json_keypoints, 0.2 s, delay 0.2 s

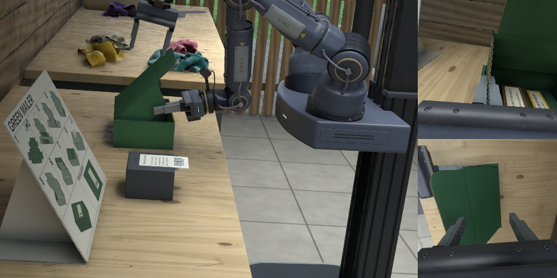R 581 18 263, 19 0 -98, 98 0 19, 79. L 548 111 111, 98 3 -22, 4 -100 3, 2. Base. Camera 645 1949 637, -13 -94 -31, -99 10 9
{"right": {"points": [558.0, 17.8, 380.7, 531.9, 17.7, 253.5, 629.5, 17.7, 272.2]}, "left": {"points": [430.9, 107.9, 137.3, 548.4, 100.3, 111.4, 547.6, 122.4, 110.8]}, "base": [0.0, 0.0, 0.000]}

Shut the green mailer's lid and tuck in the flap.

{"right": {"points": [545.9, 15.3, 368.8, 519.8, 15.3, 241.6, 617.4, 15.1, 260.4]}, "left": {"points": [431.8, 108.6, 136.7, 549.0, 102.1, 109.6, 548.3, 122.0, 109.0]}}
